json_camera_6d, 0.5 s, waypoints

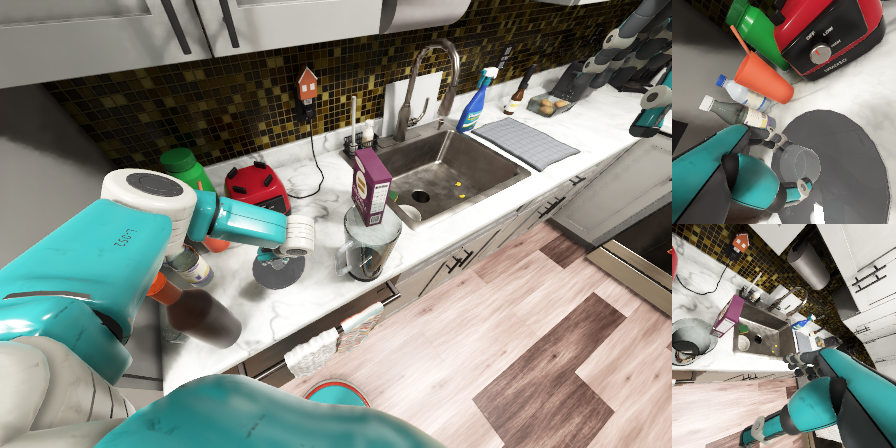R 183 -84 146, 0 63 78, 29 -74 60, 63, tips 10 -8 81, 14 69 82, 3 70 83, -8 70 80, -19 69 68. L -139 83 527, 0 63 78, 95 25 -20, 29, tips 10 -11 82, 16 -50 83, 4 -49 82, -6 -26 39, -14 -26 35. Camera 562, 0 -63 -78
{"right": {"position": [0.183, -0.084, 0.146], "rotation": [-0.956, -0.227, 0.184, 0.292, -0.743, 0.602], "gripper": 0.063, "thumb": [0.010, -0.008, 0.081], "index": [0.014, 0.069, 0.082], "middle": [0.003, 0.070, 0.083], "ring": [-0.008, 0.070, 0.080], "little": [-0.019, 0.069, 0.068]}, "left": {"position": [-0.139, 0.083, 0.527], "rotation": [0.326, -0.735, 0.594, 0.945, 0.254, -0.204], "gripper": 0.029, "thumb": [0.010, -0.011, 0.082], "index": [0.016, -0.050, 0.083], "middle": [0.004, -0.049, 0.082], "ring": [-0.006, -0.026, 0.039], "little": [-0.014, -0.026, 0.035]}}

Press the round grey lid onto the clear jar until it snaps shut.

{"right": {"position": [0.183, -0.085, 0.147], "rotation": [-0.956, -0.227, 0.184, 0.292, -0.743, 0.603], "gripper": 0.063, "thumb": [0.010, -0.008, 0.081], "index": [0.014, 0.069, 0.082], "middle": [0.003, 0.070, 0.083], "ring": [-0.008, 0.070, 0.080], "little": [-0.019, 0.069, 0.068]}, "left": {"position": [-0.086, 0.013, 0.464], "rotation": [0.648, -0.594, 0.478, 0.762, 0.505, -0.405], "gripper": 0.014, "thumb": [0.011, -0.027, 0.079], "index": [0.015, -0.043, 0.082], "middle": [0.004, -0.041, 0.080], "ring": [-0.006, -0.028, 0.037], "little": [-0.014, -0.028, 0.034]}}
